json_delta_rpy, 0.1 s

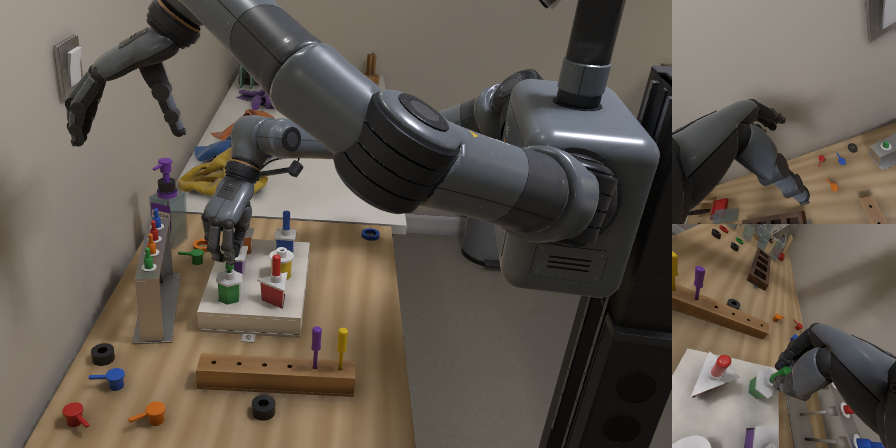R 582 -38 143, 3 2 -100, 28 96 3, 7, tips 17 34 123, 24 58 125, 6 57 124, -14 43 56. L 639 200 462, 0 0 -100, -94 -34 0, 96, tips 17 13 122, 29 -106 123, 6 -107 125, -18 -107 121. Base. Camera 278 961 764, 10 -88 -47, -99 -14 6

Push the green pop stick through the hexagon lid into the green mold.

{"right": {"position": {"x": 0.1, "y": 0.0, "z": -2.5}, "grip": 0.00}}
